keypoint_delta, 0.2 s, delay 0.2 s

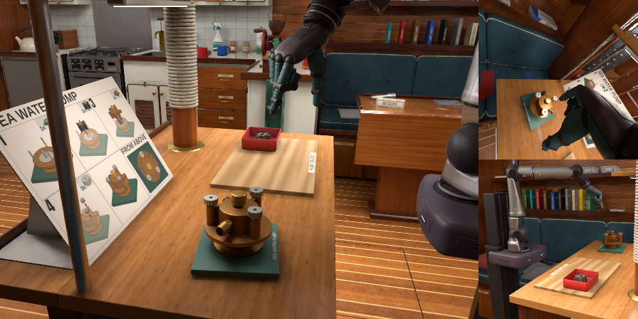R 102 160 700, 0 100 0, -82 0 -57, 61, tips 15 -5 125, 15 98 126, 6 43 74, -10 40 66, -22 39 59. Base. Camera 432, 0 36 93, 100 -1 0

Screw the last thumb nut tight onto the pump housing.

done
